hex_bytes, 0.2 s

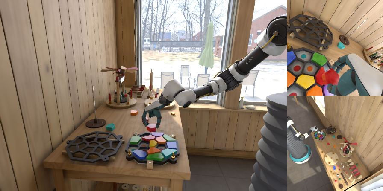R 39 399 818, 0 100 1, -90 0 44, 38, tips 14 18 124, 24 72 125, 6 70 125, -10 42 56, -22 42 51. Base. Camera 489, 0 29 96, 100 0 0

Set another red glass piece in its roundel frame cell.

97A66083C807807732C2F800800800800800800800800800800800800800800800800800800
